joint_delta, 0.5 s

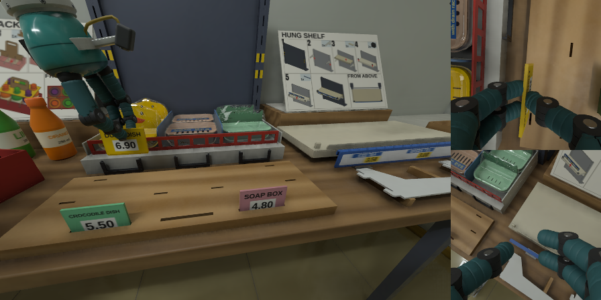R joints 8 96 44 113 -70 83 -92, 433 -370 291, 46 32 -83, 57 -82 0, 23, tips 0 -20 145, 12 19 146, -12 20 146. L joints 89 66 -60 119 -93 80 -106, 458 133 93, 12 -20 -97, -99 -5 -11, 0, tips 0 6 145, 12 -8 147, -12 -8 146. Torso joints 430. Base. Head -7 26. Camera 194 -12 174, 89 -12 -44, -13 -99 0

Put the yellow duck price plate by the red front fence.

R500500500500500501500501t500499500i500501500m500500500 L465528496414494463377501t500480489i500517492m500515493 B500500500 E500500
